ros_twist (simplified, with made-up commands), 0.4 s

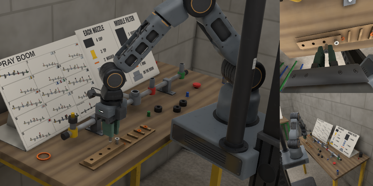R 245 400 81, 0 -1 -100, 22 -97 0, 14. Base. Camera -771 1222 798, 67 -62 -41, -66 -75 5

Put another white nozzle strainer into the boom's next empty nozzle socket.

twist: {linear: {x: 0.098, y: -0.174, z: 0.060}, angular: {x: 0.00, y: 0.00, z: 0.00}}
gripper: {position: 0.010}
cmd_vel: {linear: {x: 0.000, y: 0.000}, angular: {z: 0.000}}
